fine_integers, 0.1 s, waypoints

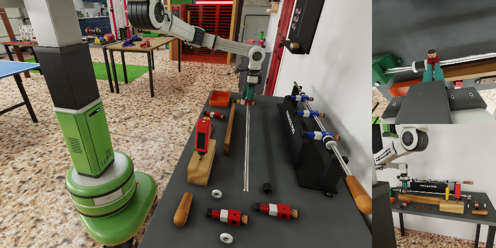R 757 328 931, 0 0 -100, 0 -100 0, 8. Base. Camera 693 -782 1366, -23 83 -50, 96 26 0
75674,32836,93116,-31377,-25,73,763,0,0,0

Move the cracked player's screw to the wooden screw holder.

75595,32824,95075,-31461,-20,16,494,6,21,3
